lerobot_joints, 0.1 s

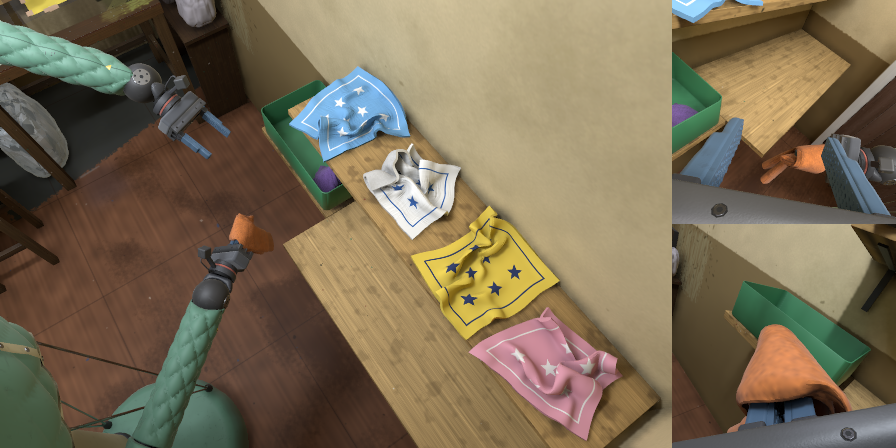R joints -5 -1 -39 100 -2 -11 -41, 610 236 936, 78 62 -8, 53 -57 63, 4. L joints 73 82 -101 115 -32 25 -76, 644 371 1128, 38 -80 -47, -86 -49 15, 70. Torso joints 929. Base. Camera 525 -362 2079, 23 37 -90, 83 -55 -2
{"right_j1.pos": -4.8, "right_j2.pos": -0.8, "right_j3.pos": -39.0, "right_j4.pos": 99.6, "right_j5.pos": -1.9, "right_j6.pos": -10.8, "right_j7.pos": -40.7, "right_grip.pos": 3, "left_j1.pos": 73.2, "left_j2.pos": 82.0, "left_j3.pos": -100.9, "left_j4.pos": 115.4, "left_j5.pos": -31.9, "left_j6.pos": 25.4, "left_j7.pos": -75.9, "left_grip.pos": 64, "t1.pos": 929.3, "forward.pos": 0.0, "left.pos": 0.0, "turn_left.pos": 0.0}

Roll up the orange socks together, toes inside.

{"right_j1.pos": -5.1, "right_j2.pos": -1.3, "right_j3.pos": -38.8, "right_j4.pos": 99.4, "right_j5.pos": -8.8, "right_j6.pos": -10.0, "right_j7.pos": -46.1, "right_grip.pos": 2, "left_j1.pos": 73.2, "left_j2.pos": 82.0, "left_j3.pos": -100.9, "left_j4.pos": 115.4, "left_j5.pos": -31.9, "left_j6.pos": 25.4, "left_j7.pos": -75.9, "left_grip.pos": 64, "t1.pos": 929.3, "forward.pos": 0.1, "left.pos": -0.1, "turn_left.pos": 0.0}
